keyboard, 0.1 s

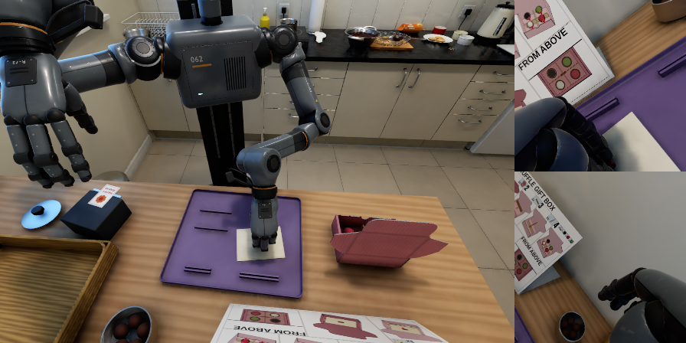R -278 242 280, 0 100 0, 27 0 -96, 96, tips 17 -13 122, 29 106 123, 6 107 125, -18 107 121. L 2 596 306, 0 100 -1, -6 1 100, 2, tips 17 -39 124, 24 -57 125, 6 -57 125, -13 -40 63. Camera 1481, 0 73 69, 100 1 0

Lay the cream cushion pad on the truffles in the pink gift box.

L> x2
